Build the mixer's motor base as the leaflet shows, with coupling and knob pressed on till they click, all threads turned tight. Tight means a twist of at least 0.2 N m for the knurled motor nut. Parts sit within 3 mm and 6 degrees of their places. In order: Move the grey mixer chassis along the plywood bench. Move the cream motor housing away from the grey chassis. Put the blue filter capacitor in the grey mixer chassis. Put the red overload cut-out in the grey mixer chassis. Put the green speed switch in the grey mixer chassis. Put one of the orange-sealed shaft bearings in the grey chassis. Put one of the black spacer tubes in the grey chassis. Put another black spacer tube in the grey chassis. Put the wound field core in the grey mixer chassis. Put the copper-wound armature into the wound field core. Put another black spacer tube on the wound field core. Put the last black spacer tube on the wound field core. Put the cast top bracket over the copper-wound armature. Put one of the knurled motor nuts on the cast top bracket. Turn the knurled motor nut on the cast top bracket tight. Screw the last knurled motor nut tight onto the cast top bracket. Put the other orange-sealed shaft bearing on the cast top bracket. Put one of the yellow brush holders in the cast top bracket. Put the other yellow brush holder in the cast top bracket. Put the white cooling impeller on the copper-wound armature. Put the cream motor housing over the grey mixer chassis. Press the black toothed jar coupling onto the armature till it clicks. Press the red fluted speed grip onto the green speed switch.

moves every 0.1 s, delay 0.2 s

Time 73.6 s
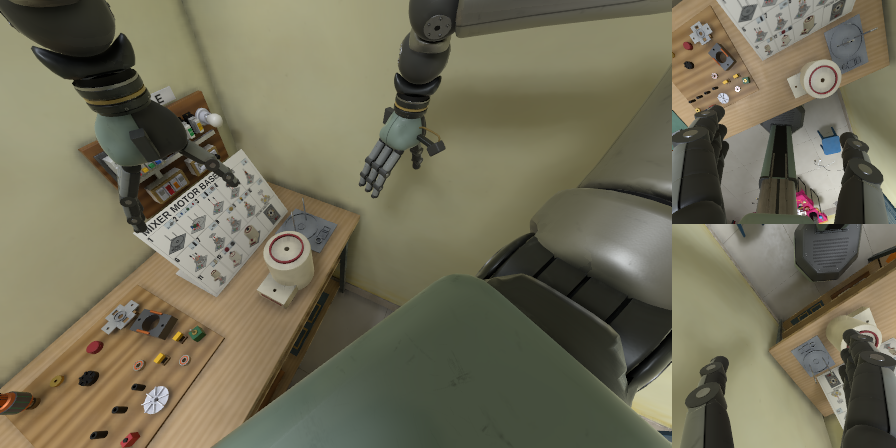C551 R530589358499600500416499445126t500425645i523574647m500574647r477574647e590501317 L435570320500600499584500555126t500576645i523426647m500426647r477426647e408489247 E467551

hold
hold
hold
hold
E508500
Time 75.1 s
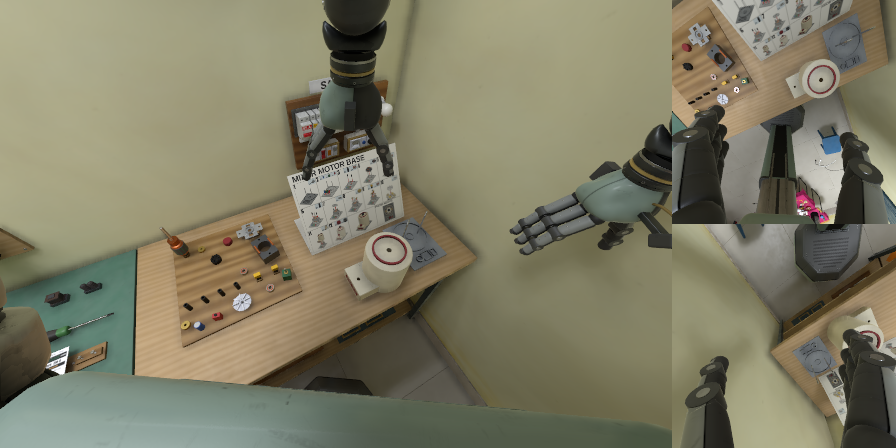C551 R602589309499600500400499509126t500425645i523574647m500574647r477574647e624501239 L504570338500600499600500490126t500576645i523426647m500426647r477426647e438489299 E505551

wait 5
R500500499
R501502499501499501500e501501498
R502504500503498502500e502502495
R503505500503498503500e503503494
R504506500504497504500e504505493
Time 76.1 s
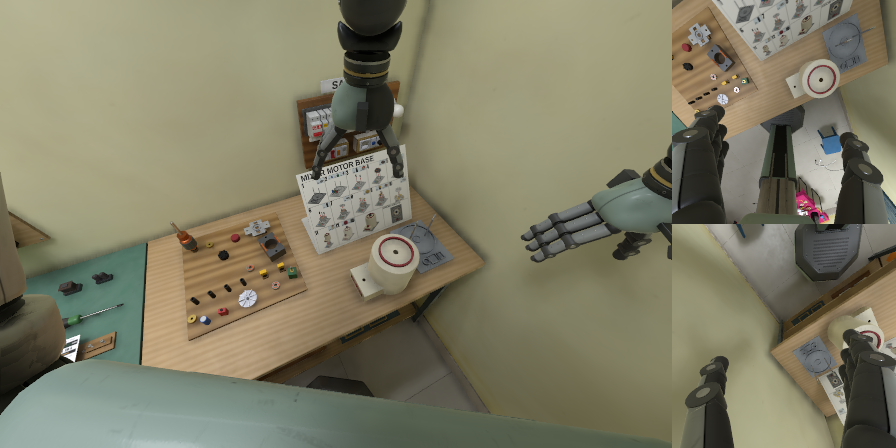C551 R604590307499600501401499511126t500425645i523574647m500574647r477574647e624501236 L506570338500600499599500488126t500576645i523426647m500426647r477426647e440489300 E507551

R505508501505497504500e504505491
R506509502505497504500e505506490
R506511502506496505500e505507489
R506512502508495506500e506509486
R506513503509495506500e507511485
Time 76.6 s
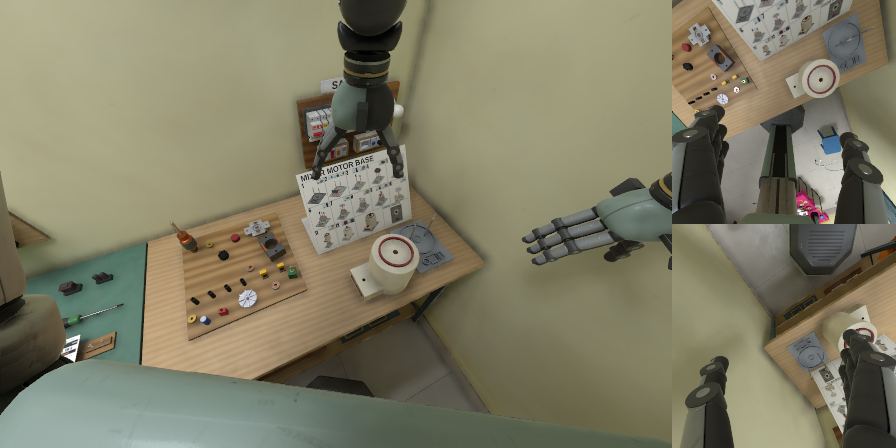C551 R607594308491599508401491505126t500425645i523574647m500574647r477574647e626504230 L506570338500600499599500488126t500576645i523426647m500426647r477426647e439489300 E507551

R505514503510495506500e507513486
R504516503511495506500e507514485
R503516504512495506500e507515485
R501517505512495506500e508518486
R500516506513495506500e508520487
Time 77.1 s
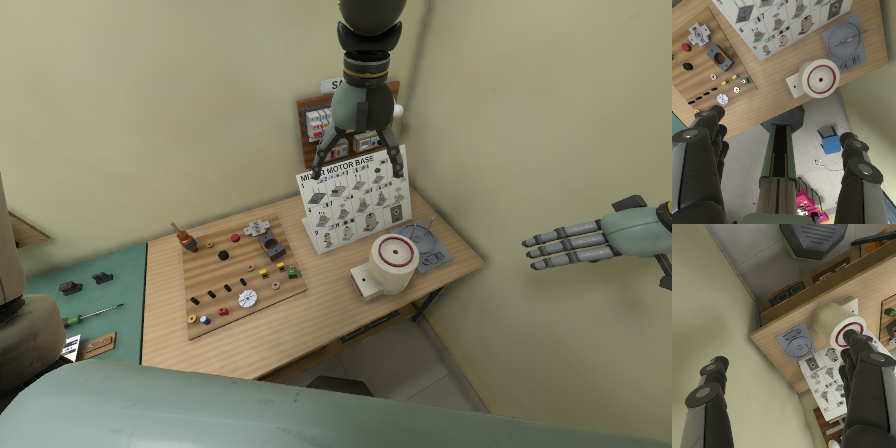C551 R610602311478595523402479493126t500425645i523574647m500574647r477574647e630510221 L506570338500600499599500488126t500576645i523426647m500426647r477426647e439489300 E507551

R499517507514495506500
R497516507515495505500
R495516507516496505500e507523488
R493515507516496505500e507525489
R492515508516497504500e507525492
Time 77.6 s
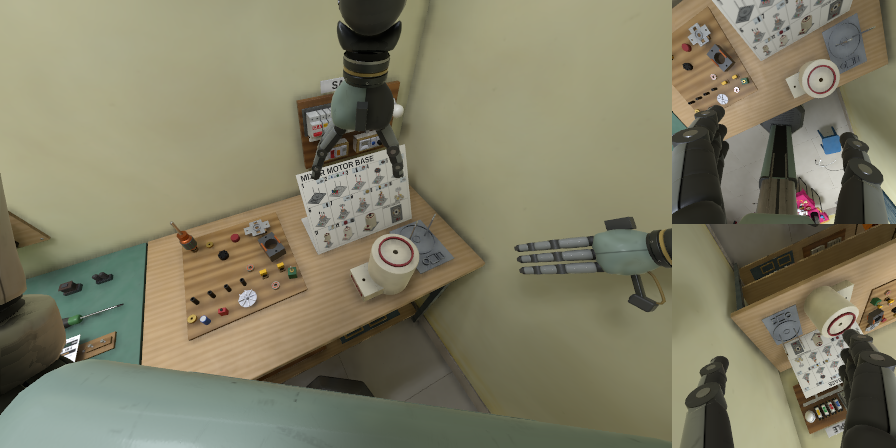C551 R610612316465583543407472477126t500425645i523574647m500574647r477574647e634520214 L506570338500600499599500488126t500576645i523426647m500426647r477426647e439489300 E507551

R491514508516498503500e506524494
R490512508516498502500e505524496
R489511507515498501500e505524497
R488510507515499501500e505523499
R488509506514500501500e504521501
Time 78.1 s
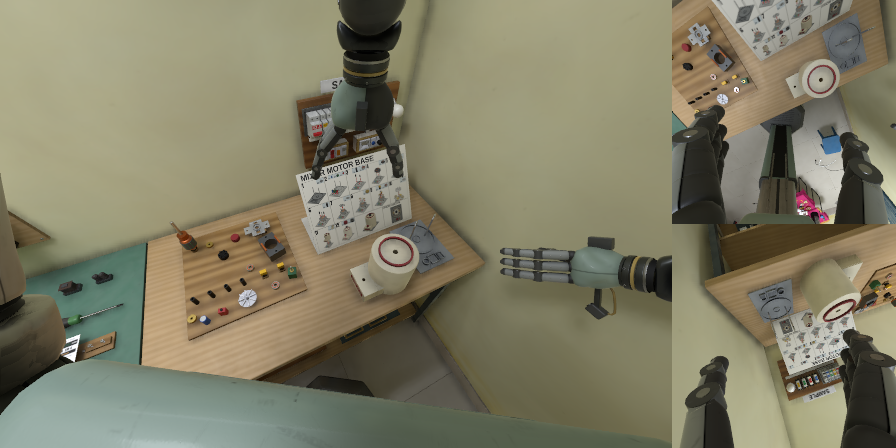C551 R606619322456564563410474464126t500425645i523574647m500574647r477574647e637533209 L506570338500600499599500488126t500576645i523426647m500426647r477426647e439489300 E507551

R489509505513500500500e503522503
R489507505512500500500e503520504
R490505504512501499500e503517505
R490505503511501499500e503516505
R491504502509501498500e502514504
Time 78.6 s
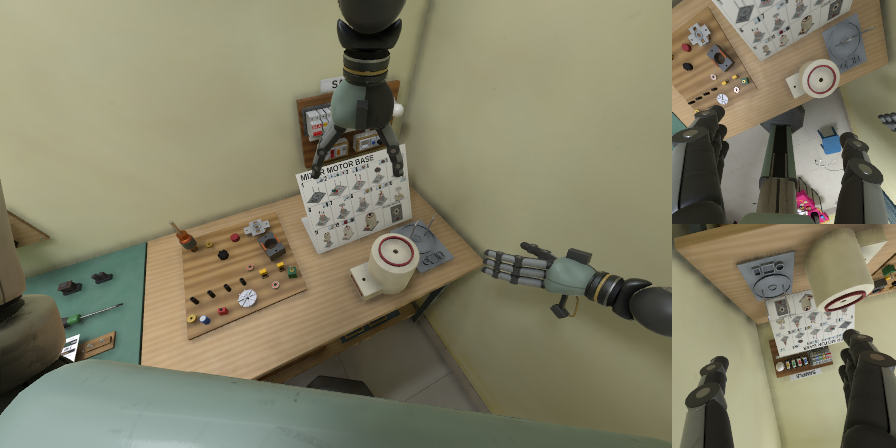C551 R601624326455546576411484457126t500425645i523574647m500574647r477574647e639543209 L506570338500600499599500488126t500576645i523426647m500426647r477426647e439488300 E507551

R492504502508501498500e502513505
R493503501507502498500e502511506
R494502501507502498500e502509506
R494501500506501499500e502508505
R495501500504501499500e502507504
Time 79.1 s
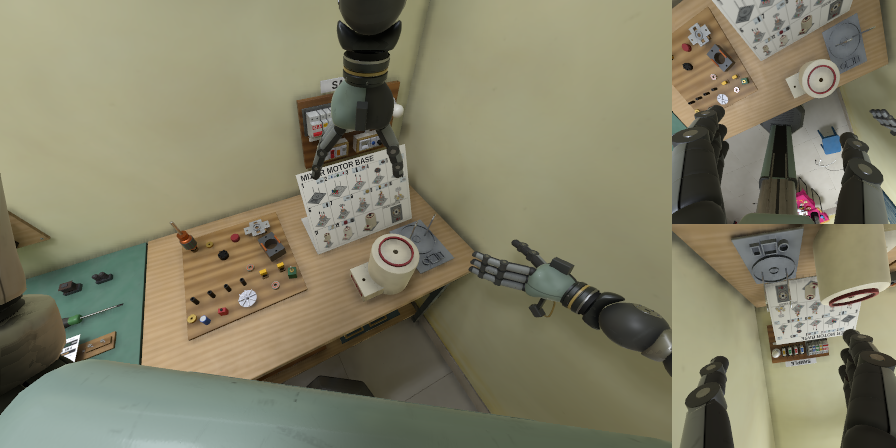C551 R597626328458533584410494457126t500425645i523574647m500574647r477574647e640551211 L506570338500600499599500488126t500576645i523426647m500426647r477426647e439489300 E507551

R496501499503501499500e501505503
R497500499503501499500
R498499499
R498500499501500499500
hold
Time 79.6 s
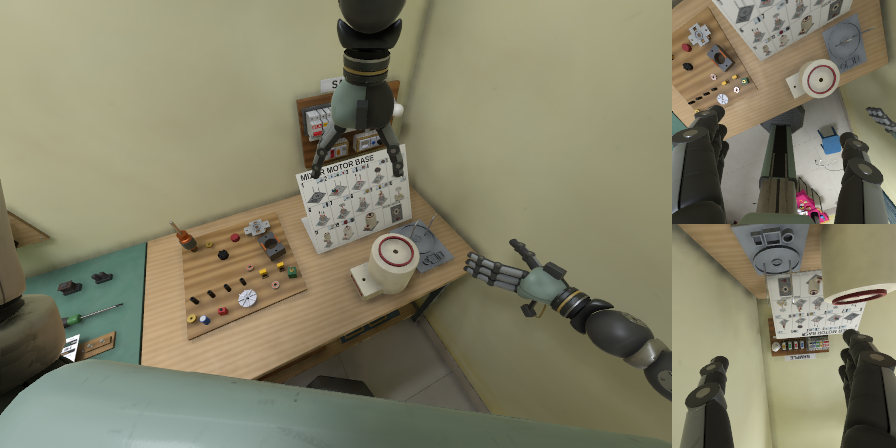C551 R595627329460527588409499459126t500425645i523574647m500574647r477574647e640553213 L506570338500600499599500488126t500576645i523426647m500426647r477426647e439488300 E507551

hold
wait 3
R498498498
hold
R498498498
hold
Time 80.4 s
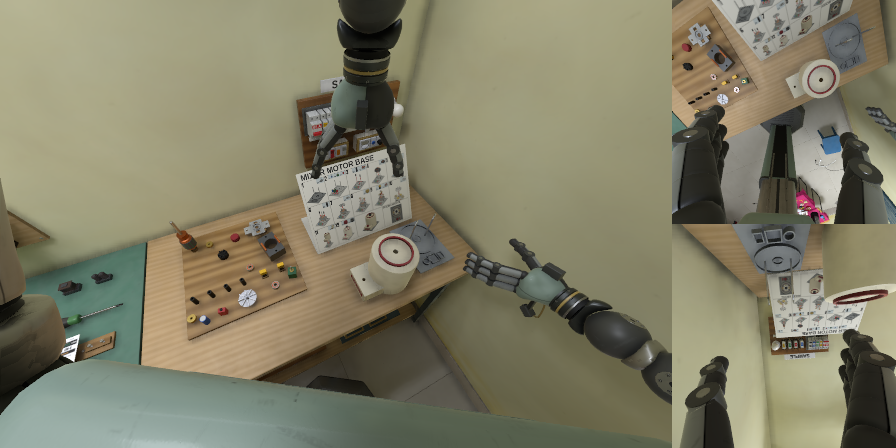C551 R595627328460527588409500459126t500425645i523574647m500574647r477574647e640554213 L506570338500600499599500488126t500576645i523426647m500426647r477426647e439488300 E507551

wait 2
Lt500505497i500495497m500495497r500495497
Lt500515491i500485492m500485492r500485492
Lt500522484i500478487m500478487r500478487
Lt500522482i500478485m500478485r500478485
Li500485489m500485489r500485489
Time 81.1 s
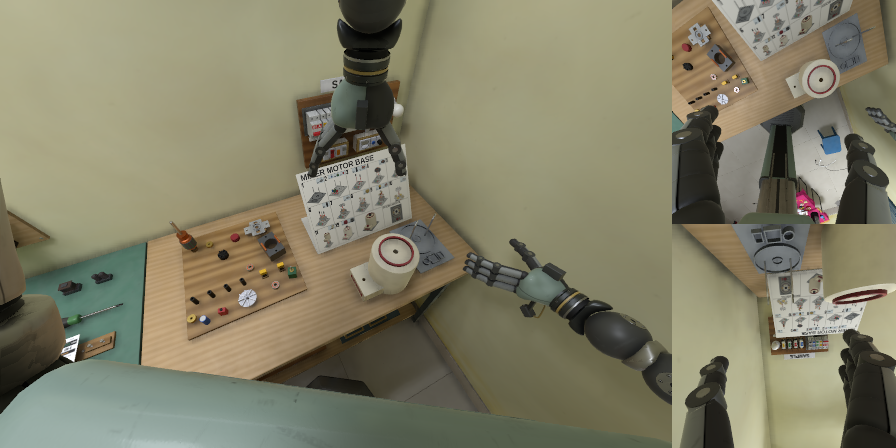C551 R595627328460527588409500459126t500425645i523574647m500574647r477574647e640553213 L506570338500600499599500488126t500584640i523417642m500417642r477417642e439488300 E507551

Lt500509492
hold
hold
R497504505t500502500i500498500m500498500r500498500 L500502499500497499500t500499501i500502501m500502501r500502501
R494510511t500505500i500495500m500495500r500495500 L502506499501494499500t500495505i500506504m500506504r500506504
